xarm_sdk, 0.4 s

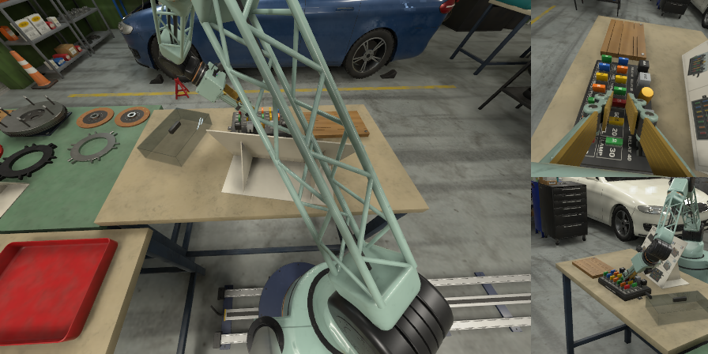R 769 238 94, 0 -75 -67, -100 0 0, 28. Camera 52 206 583, 58 -3 -82, -4 -100 0
arm.set_servo_cartesian([769.4, 237.9, 94.3, -179.9, -48.2, -90.0])
arm.set_gripper_position(135)

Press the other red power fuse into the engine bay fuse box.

arm.set_servo_cartesian([769.2, 238.2, 78.1, -179.8, -47.4, -89.9])
arm.set_gripper_position(89)
